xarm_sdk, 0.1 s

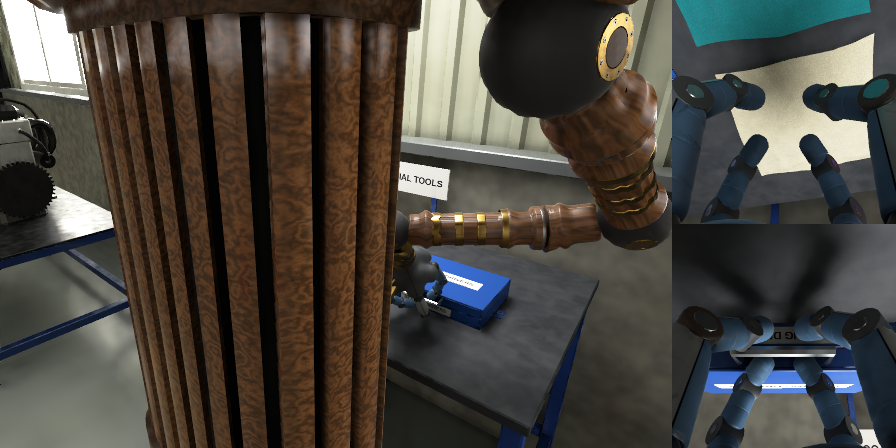R 430 72 45, 57 4 -82, 53 74 41, 33, tips 0 -26 179, 27 0 179, 1 26 178, -26 -1 178. L 560 421 157, 0 0 -100, -58 82 0, 53, tips 0 36 179, 36 0 179, 0 -36 179, -36 0 179. Base. Camera -367 -380 579, 69 64 -36, 68 -73 1
right.set_servo_cartesian([429.6, 72.1, 44.9, 153.5, 23.8, 132.9])
right.set_gripper_position(144)
right.move_thumb(0.0, -26.5, 178.8)
right.move_index(26.5, -0.1, 178.6)
right.move_middle(0.8, 26.2, 178.0)
right.move_ring(-26.2, -1.0, 178.1)
left.set_servo_cartesian([559.9, 420.6, 157.4, -179.9, 0.0, -144.7])
left.set_gripper_position(229)
left.move_thumb(0.0, 36.3, 178.9)
left.move_index(36.1, 0.0, 178.7)
left.move_middle(-0.2, -35.9, 178.6)
left.move_ring(-35.8, -0.2, 179.2)
base.move(0.0, 0.0, 0.0)

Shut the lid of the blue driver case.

right.set_servo_cartesian([428.7, 72.3, 49.2, 153.5, 23.9, 132.8])
right.set_gripper_position(152)
right.move_thumb(0.0, -26.9, 178.3)
right.move_index(26.8, 0.0, 178.7)
right.move_middle(-0.2, 28.1, 178.8)
right.move_ring(-29.3, 1.0, 179.9)
left.set_servo_cartesian([560.0, 420.6, 157.4, -179.9, 0.0, -144.7])
left.set_gripper_position(227)
left.move_thumb(0.0, 36.0, 178.8)
left.move_index(36.6, -0.4, 178.5)
left.move_middle(-0.3, -35.7, 178.5)
left.move_ring(-36.5, -0.6, 179.2)
base.move(0.2, 0.0, 0.0)
